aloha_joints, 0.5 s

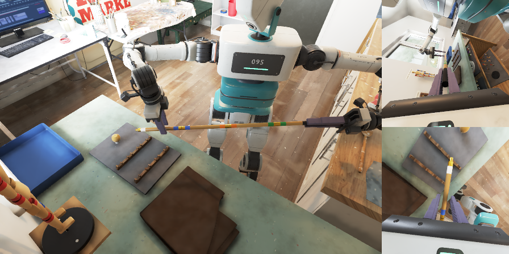R joints 106 63 -91 94 108 -107 118, 423 -347 1007, -15 9 -98, -98 -11 14, 33. L joints 7 89 -19 113 -6 61 -166, 371 196 1056, 9 -99 -10, -40 6 -92, 14. Torso joints 325. Base. Camera 971 -147 1612, -68 -11 -73, -15 99 -1
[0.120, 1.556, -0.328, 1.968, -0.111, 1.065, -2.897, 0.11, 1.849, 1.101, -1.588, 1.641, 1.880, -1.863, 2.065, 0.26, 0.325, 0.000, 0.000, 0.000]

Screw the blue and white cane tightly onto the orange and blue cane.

[0.115, 1.561, -0.340, 1.971, -0.083, 1.062, -2.773, 0.00, 1.851, 1.118, -1.582, 1.665, 1.874, -1.847, 2.069, 0.31, 0.325, 0.000, 0.000, 0.000]
